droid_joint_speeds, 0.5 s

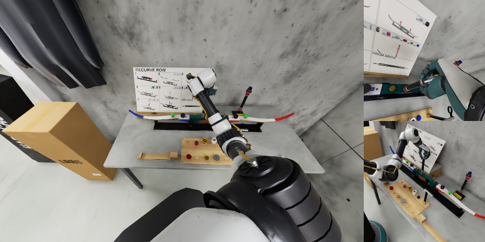R joints 30 35 88 3 -96 51, 499 -536 281, 1 0 -100, 47 -88 0, 16, tips 9 31 123, 24 59 124, 7 66 126, -10 42 56, -22 42 51. Torso joints 442. Base. Head -34 47. Camera 59 -49 756, 56 -38 -73, -57 -82 0

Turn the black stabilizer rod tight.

[0.01, -0.01, 0.00, -0.01, 0.00, 0.00, 0.64, 0.004, -0.025, 0.004, 0.001, 0.026, 0.002, 0.002, 0.018, 0.001, 0.001, -0.004, 0.011, 0.000, -0.004, 0.009, 0.000, 0.000, 0.000, 0.000, 0.00, 0.00]
